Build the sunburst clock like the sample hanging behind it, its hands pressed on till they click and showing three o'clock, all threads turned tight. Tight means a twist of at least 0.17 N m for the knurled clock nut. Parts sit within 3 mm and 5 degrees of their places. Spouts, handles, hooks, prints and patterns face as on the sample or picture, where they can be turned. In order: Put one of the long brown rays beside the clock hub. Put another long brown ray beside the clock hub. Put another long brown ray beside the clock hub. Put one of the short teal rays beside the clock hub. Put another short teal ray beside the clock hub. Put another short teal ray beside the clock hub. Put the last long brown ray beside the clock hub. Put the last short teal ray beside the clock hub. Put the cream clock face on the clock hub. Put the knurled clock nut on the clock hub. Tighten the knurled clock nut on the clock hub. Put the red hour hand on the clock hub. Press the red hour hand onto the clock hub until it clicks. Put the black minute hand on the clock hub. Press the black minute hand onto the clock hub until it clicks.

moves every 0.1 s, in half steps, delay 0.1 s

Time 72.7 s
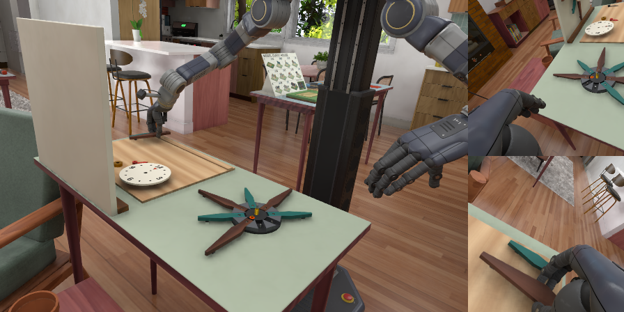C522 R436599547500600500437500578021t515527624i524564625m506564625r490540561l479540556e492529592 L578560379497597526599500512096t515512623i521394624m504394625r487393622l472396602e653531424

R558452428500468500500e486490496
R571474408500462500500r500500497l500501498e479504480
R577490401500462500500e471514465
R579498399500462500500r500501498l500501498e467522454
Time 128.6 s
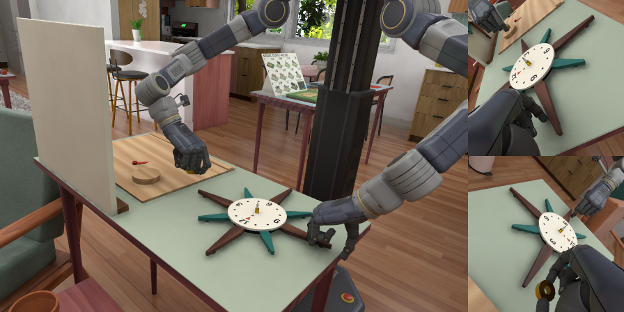C522 R485595447499600500592500462011t518528607i517564608m506545563r490543556l478542550e468530525 L557607395500600500582500442035t515488624i515419625m507456575r490460566l478461560e638522408

R605498438498446498500e535484380 L500498502
R607498436498446500500e552482377
R603502441500446500500e570480378
R596506444500448500500e588478382
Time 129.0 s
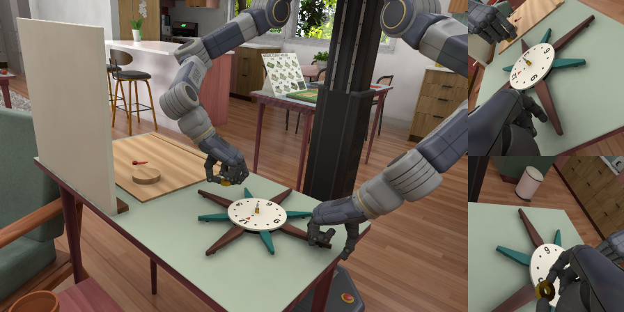C522 R508596432500600500600500504011t518528607i517564608m506545563r490543556l478542550e479526498 L557607394500600500582500442035t515488624i515419625m507456575r490460566l478461560e638522408

R576510457498462500500
R544518479498482500500
R517516495498494500500
hold
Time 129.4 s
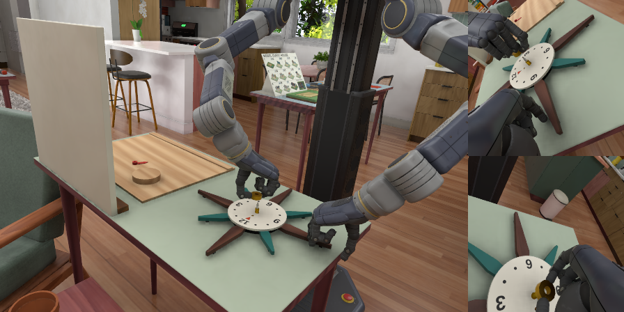C522 R522599424501600500596500527011t518528607i517564608m506545563r490543556l478542550e492525485 L557607394500600500582500442035t515488624i515419625m507456575r490460566l478461560e638522408

hold
hold
hold
hold
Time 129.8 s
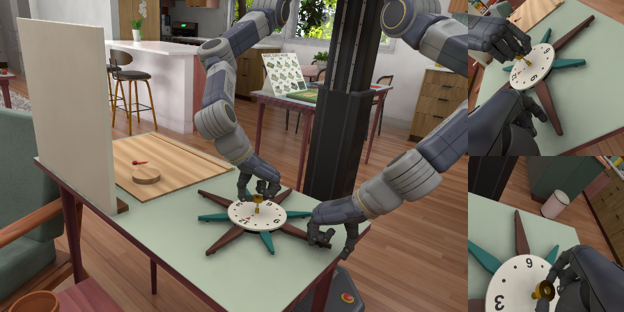C522 R522599424501600499596500527011t518528607i517564608m506545563r490543556l478542550e492525485 L557607395500600500582500442035t515488624i515419625m507456575r490460566l478461560e638522408

hold
hold
R499498506
hold
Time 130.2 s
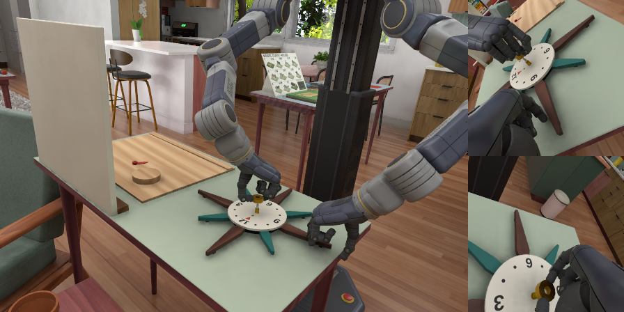C522 R522599424501600499596500527011t518528607i517564608m506545563r490543556l478542550e492525485 L557607394500600500582500442035t515488624i515419625m507456575r490460566l478461560e638522408

hold
hold
R502504500502500500500
R504508499
R504514499
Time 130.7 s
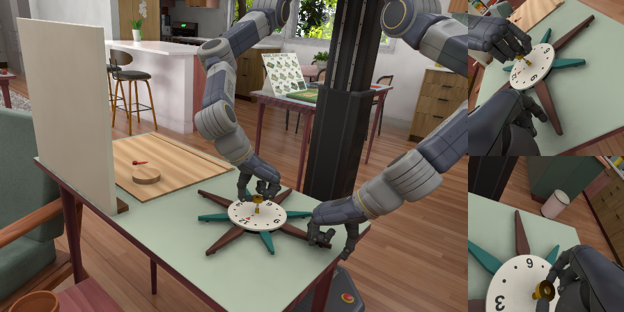C522 R522600424501600500596499527011t518528607i517564608m506545563r490543556l478542550e494525484 L557607395500600500582500442035t515488624i515419625m507456575r490460566l478461560e638522408

R502518502500500502500
R501514504
R499506504
R500504502
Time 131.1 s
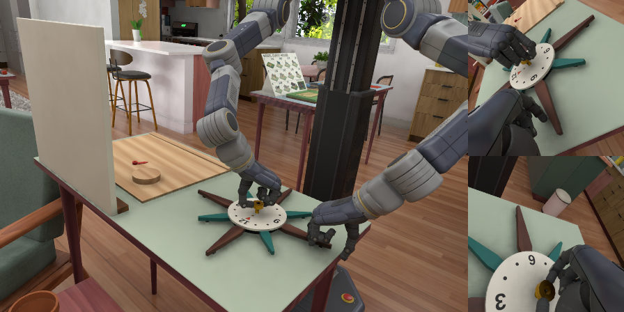C522 R523604424500600500596500527011t518528607i517564608m506545563r490543556l478542550e496526483 L557607394500600500582500442035t515488624i515419625m507456575r490460566l478461560e638522408

R500506502
R501508504t498508497i502489494
R499510504500502500500
R500506502500512500500
